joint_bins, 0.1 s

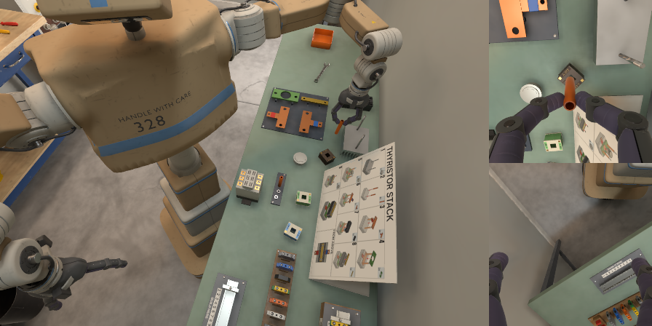R joints -31 140 24 126 -50 22 69, 314 -352 290, 0 0 -100, 0 100 0, 126, tips 0 -74 146, 0 74 147. L joints 106 86 -111 103 -85 1 -34, 268 534 194, 0 -2 -100, 78 62 -2, 9, tips 0 12 146, 0 -13 147. Torso joints 667. Base. Camera 567 -106 918, -43 29 -86, 57 82 -1

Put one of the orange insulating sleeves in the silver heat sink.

128 128 128 128 128 128 128 255 128 128 128 128 128 128 147 126 107 104 128 133 106 0 128 128 128 128 128 128 128 128 128 128
